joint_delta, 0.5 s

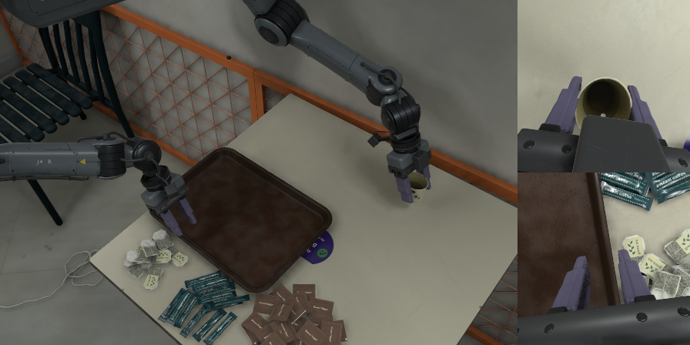R joints 31 23 -99 94 -3 -63 -95, 311 9 832, 42 14 -90, 32 -95 0, 36. L joints 14 24 17 53 -32 -46 19, 529 532 845, 39 6 -92, 17 -99 0, 53. Torso joints 611. Base. Camera 1109 -148 1879, -60 28 -75, 49 87 -7

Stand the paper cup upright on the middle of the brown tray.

L372454492691459468528497 B500500500
